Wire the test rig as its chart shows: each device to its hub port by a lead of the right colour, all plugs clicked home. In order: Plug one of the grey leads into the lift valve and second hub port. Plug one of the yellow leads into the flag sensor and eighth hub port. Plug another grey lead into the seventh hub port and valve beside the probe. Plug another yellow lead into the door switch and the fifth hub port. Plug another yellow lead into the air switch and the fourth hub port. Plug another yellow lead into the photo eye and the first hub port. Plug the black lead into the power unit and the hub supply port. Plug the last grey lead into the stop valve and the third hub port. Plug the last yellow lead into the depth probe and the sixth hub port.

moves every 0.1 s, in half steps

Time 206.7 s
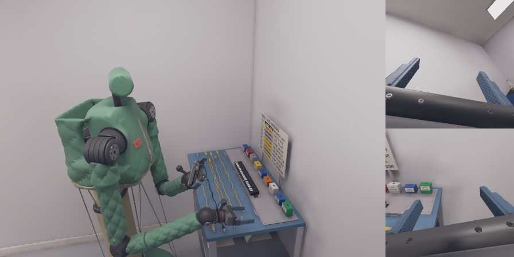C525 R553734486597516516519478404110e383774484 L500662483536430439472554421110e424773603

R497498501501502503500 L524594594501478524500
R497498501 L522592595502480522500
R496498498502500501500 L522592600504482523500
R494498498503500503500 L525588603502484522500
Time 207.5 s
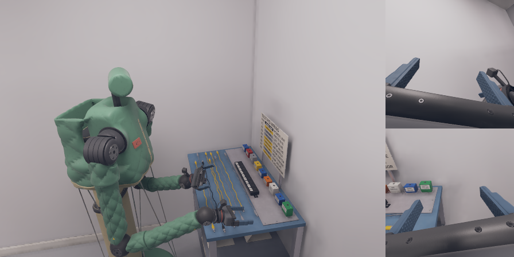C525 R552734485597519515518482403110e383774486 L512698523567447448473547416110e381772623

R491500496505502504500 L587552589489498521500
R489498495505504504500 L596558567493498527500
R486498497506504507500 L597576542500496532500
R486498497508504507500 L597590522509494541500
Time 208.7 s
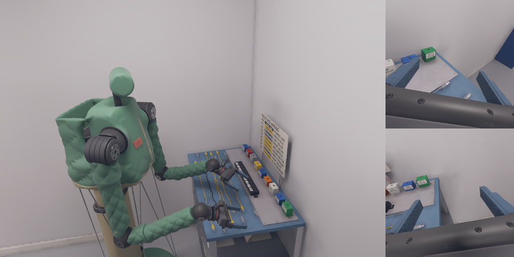C525 R545735482594533507508499400110e383775500 L558736550576530442438505422110e422773646

L493494512497504514500
L496496498
R499500497
hold
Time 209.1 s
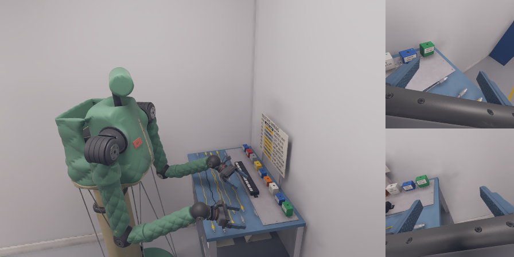C525 R544735482594533507507499400110e383775501 L557735551572534440436500423110e424772648

hold
hold
L498496499
hold
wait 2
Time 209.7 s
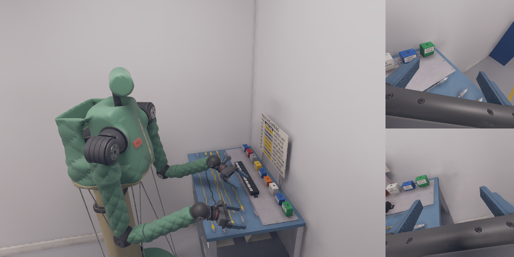C525 R544735482594533507507499400110e383775501 L558735551573534440436500423110e424772648

B499502504
B494510516
L497496501 B488520533
B481529549
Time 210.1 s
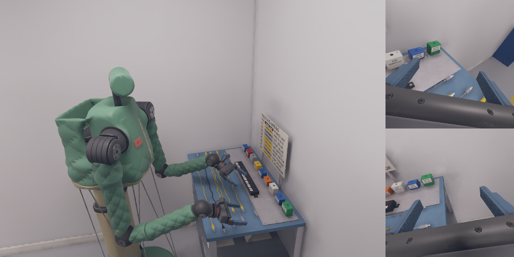C525 R546736488594533510510500401110e384775506 L558735558574534442439500421110e419772654

B476535560
B473541569
B473541569
B474539566
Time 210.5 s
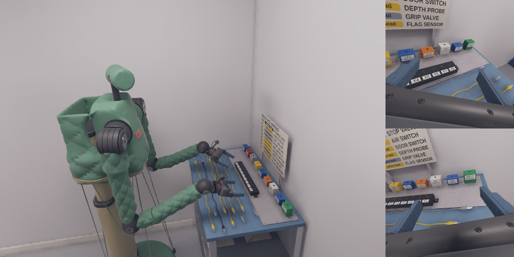C525 R550735545590533528530499405110e388775525 L547735615584533458456500410110e395772678

B478534558
B483527545
B489517528
hold
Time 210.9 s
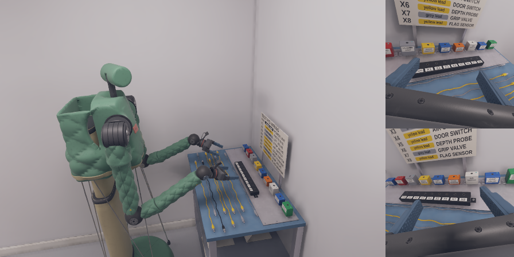C525 R547735580586533539542499409110e390775539 L535735649589533469468500405110e377772691

hold
hold
hold
hold
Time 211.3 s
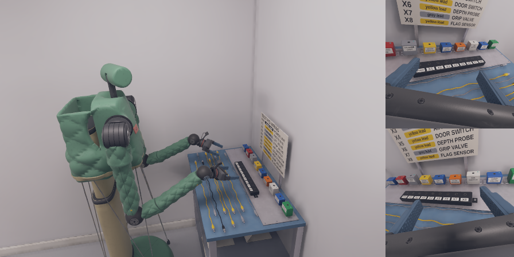C525 R548736579586533540542500409110e390775540 L536735648589534470468500405110e376772691

R491502494488500497500 L491502518510494497500
R492512482476500495494 L491512527522488494494
R495516474463502489500 L493516527535482488500
R495516474455504484488 L495514524544480483493
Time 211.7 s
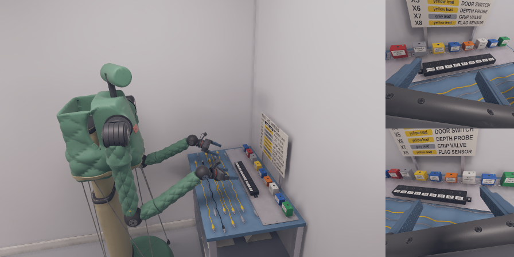C525 R546738577587535534542484410110e388775535 L534737653592533481475514404104e372773688

R496514477451508482500 L495512522549478481500
R495512481451510482482e481500510 L495510522552478484494
R494508487452510485500e484500517 L494510521552476489500
R494510489451508487476e487500516 L494510519552476493494
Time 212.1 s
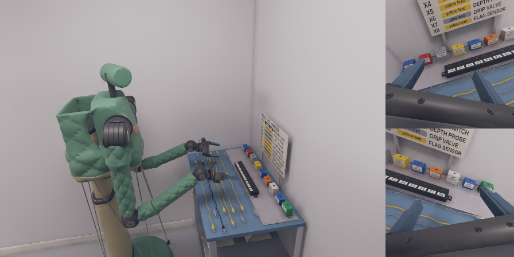C525 R546741572593533517533450420102e384775534 L534740657597525506492549413092e366774676

R494508489452508491500e491502516 L493514517552476499500
R494508487452508496494 L494512515552476506494
R494508487453510498500 L494512515549476511500
R496510490452508502495 L495512513550476516494
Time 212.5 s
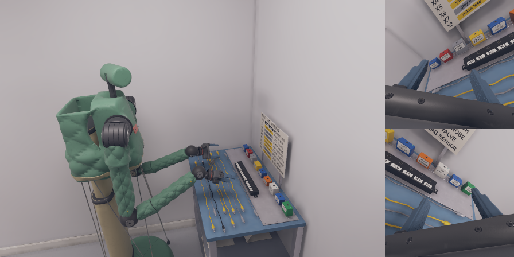C525 R545743570595532503527427438080e382775537 L533743660594522527502574433080e365775663

R496510490453508505500 L492510514547476521500
R496508488453508509494 L491508516546478525494
R494510487454508512500 L491506518543480526500
R494510489454508514494 L489504517542482530494
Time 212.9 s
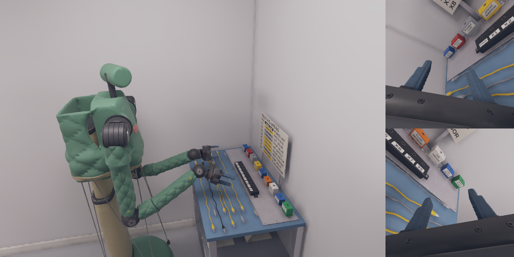C525 R545746567593534484528410467069e384775536 L532745664583523551495594465068e369775657

R492510488453506515500 L488506519541486536500
R494510489454506518494 L488508519540490540494
R494510487452504522500 L490510520537496543500
R494510489453504524494 L492512519531500545494
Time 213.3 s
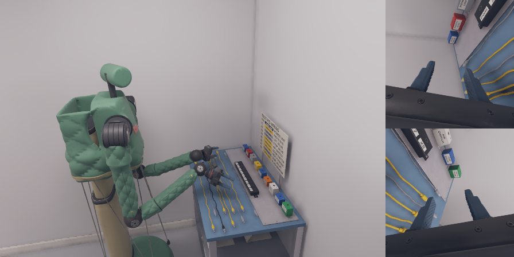C525 R544748565587537468539408498057e390775534 L530748667571528564470595492056e374775657

R492510488455502525500 L494512519528504548500
R493510491458500528494 L493514517527506550495
R493512491459498533500 L493514517525506549500
R495510491460496535494 L494512515525506549494
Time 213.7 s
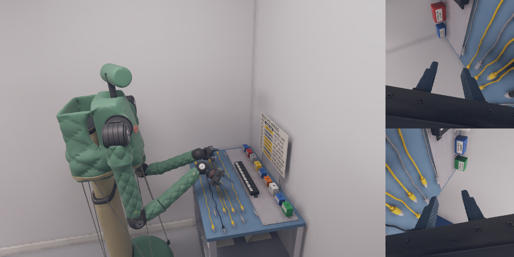C525 R543751563579542456556421525045e396774530 L529751671562538568439579511045e380775661

R496510490459496537500 L494510515525506551500
R496510490463494539494 L492512514523508550494
R493510491464492541500 L492512514520508551500
R493510491465492544494 L490512513518508551494
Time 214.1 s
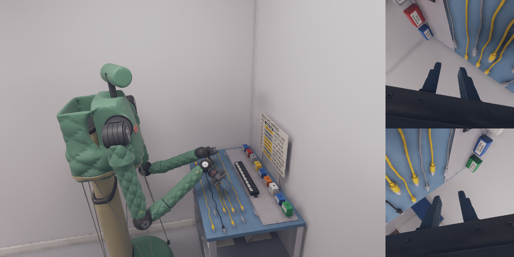C525 R542754560569549446573449547033e405773527 L528754674550547572417549526033e387774664

R491514490469492546500 L488514513514510551500
R491516490471492544494 L488516514512512550494
R489518489479494537500 L485520516509510541500
R489520491484496528500 L484520513506506528500
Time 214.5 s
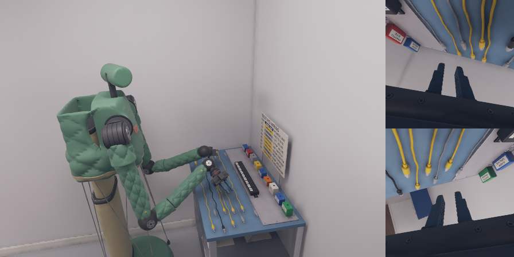C525 R541757558557555439579481558021e413771525 L526757676539555574408518535021e391774668

R489512495493498517500 L488514508502502516500
hold
R497498501500500500500
hold
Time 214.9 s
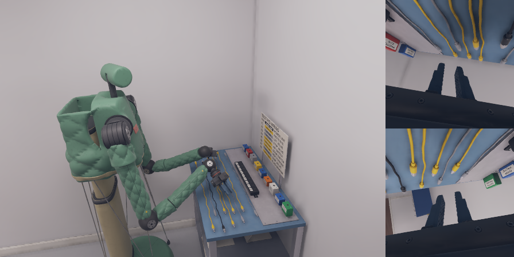C525 R540760557553558437580492559021e413771524 L524760677535557574407508537021e392774669

hold
hold
R499496502 L497498503
R498496504
L497498503
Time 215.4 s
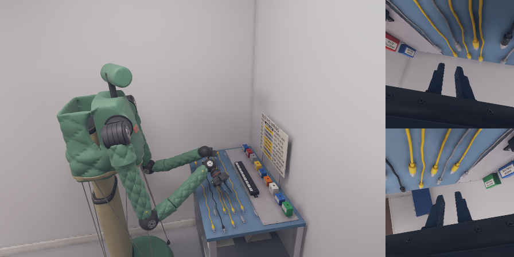C525 R540760558553557437580491559021e414771525 L524760677535557574407509537021e391774669

hold
hold
hold
R485478516507496499500 L488478482501498498500
R472458532513492494500 L481458462500496496500
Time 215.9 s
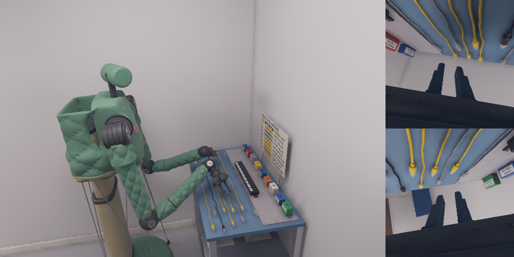C525 R539759559553558439579490560021e413771525 L524759677535557574407509537021e391774668

R470444536524490484500 L483446456497490490500e516498435
R487448523530494473500 L499450471497482486500e523494410
R530464499519512473500 L532464506497474486500e556488426
R577486480504532480500 L566484544496472488500e588480464
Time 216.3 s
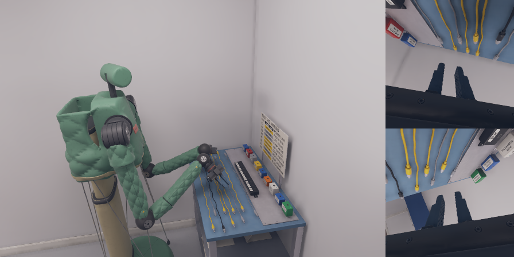C525 R538749563563559449576469558021e410772528 L524749671531556577405518525021e396773654

R606508463495542491500 L588510577496472494500
R610522452491542501500 L591524591499472497500
R602530440491540505500 L580530595500474500500
R588534432494536510500 L566534592501474503500
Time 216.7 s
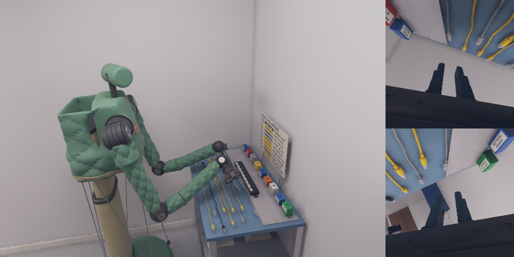C525 R561754553546555430589470535021e430768538 L543754688516556581402520506021e416768655

R572546430495532517500 L550546589500472506500
R558560431495530524500 L536558586497472512500
R528566451495520522500 L513562559497482514500
R502558473498510516500 L493558534499492513500
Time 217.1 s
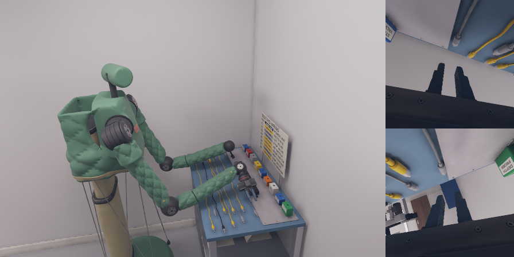C525 R573764541525556421597482518021e444762541 L551764704498557582402514489021e429762659

R489532489499502508500 L485534511
L490508504
R496496500
hold
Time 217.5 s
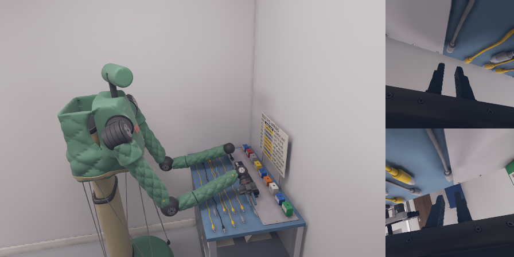C525 R572770539520557420598488516021e443763541 L549770706495557582401510487021e427763660

hold
hold
hold
R498496499
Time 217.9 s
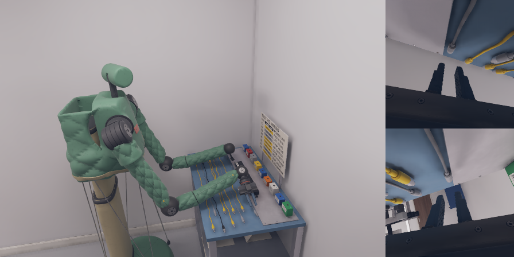C525 R572771539520557420598488516021e444763541 L550770706495557582401509487021e428763660

hold
hold
hold
R505510498498502510500 L504512506499500508500
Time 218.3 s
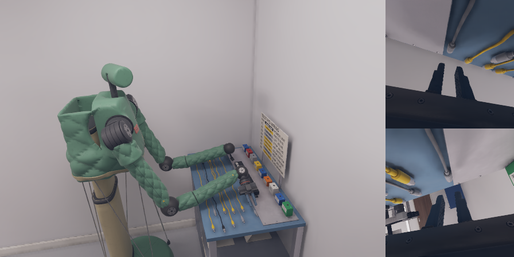C525 R572771539520557420598488516021e444763541 L550771706495557582401509487021e428763660

R514526493497502518500 L508526512497500514500
R515538489497502518500 L506538517497500514500
R510542487499502513500 L503542519498500510500
R503532486 L498536516
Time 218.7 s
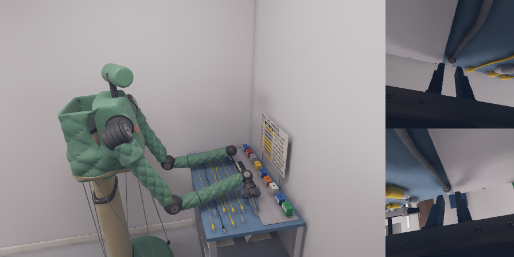C525 R576779536511557419599500514021e448760542 L551779710489558581401500487021e431762662

R498524488 L495526511
R496514494 L495514507
R495512496500500500479 L496510505500500500479
hold
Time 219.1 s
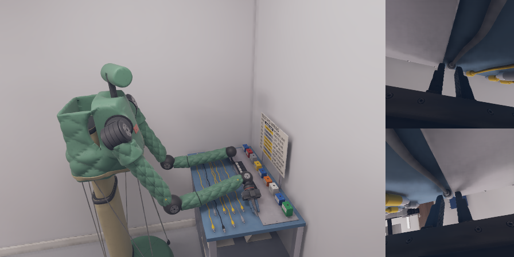C525 R576780536513557419599498514022e448760542 L551781710490557581401501487014e430761662

R498512495
hold
hold
hold
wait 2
